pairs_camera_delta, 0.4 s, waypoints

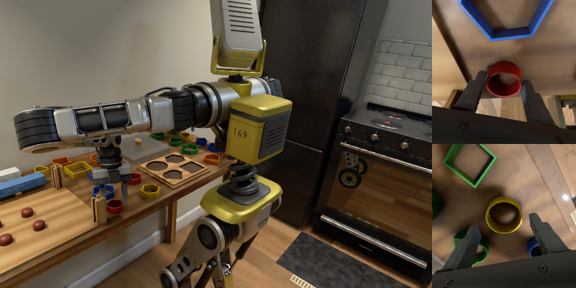R -159 -76 1503, -11 92 38, 86 -10 49, 70. L -323 189 913, 4 99 17, 87 -12 49, 50. Base. Camera 588, 10 -91 -39

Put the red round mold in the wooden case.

R: position x=+0 y=+0 z=+0 | L: position x=+1 y=-9 z=-4 rotation rx=+0.2 ry=+0.0 rz=+0.0 grip=-7 | base forward=+0 left=+0 turn_left=+0.0
